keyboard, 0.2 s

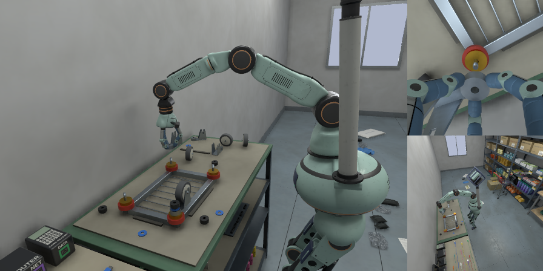R -174 453 1146, 1 100 1, -100 1 -9, 30, tips 0 -23 146, 19 12 146, -20 11 146. Base. Camera 607, -2 34 94, 100 4 0

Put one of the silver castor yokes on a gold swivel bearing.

> f16 s1 i1 q2 x15 index 1 -1 1
